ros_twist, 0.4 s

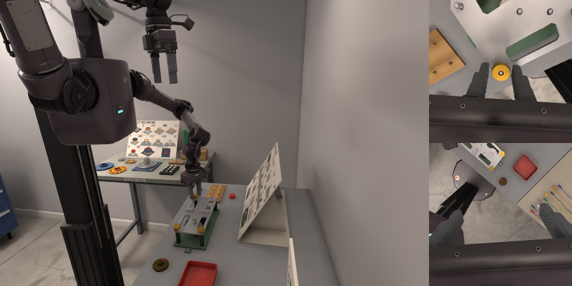R 334 -137 605, 0 0 -100, 59 -81 0, 110. L 341 126 84, 0 0 -100, -69 -72 0, 32. Base. Camera 520 -807 622, -8 95 -30, 100 7 -5

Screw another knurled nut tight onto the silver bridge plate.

right_twist: {linear: {x: 0.000, y: -0.001, z: 0.000}, angular: {x: 0.00, y: 0.00, z: 0.00}}
right_gripper: {position: 0.110}
left_twist: {linear: {x: 0.001, y: -0.001, z: 0.000}, angular: {x: 0.00, y: 0.01, z: 0.77}}
left_gripper: {position: 0.018}
cmd_vel: {linear: {x: 0.000, y: 0.000}, angular: {z: 0.000}}
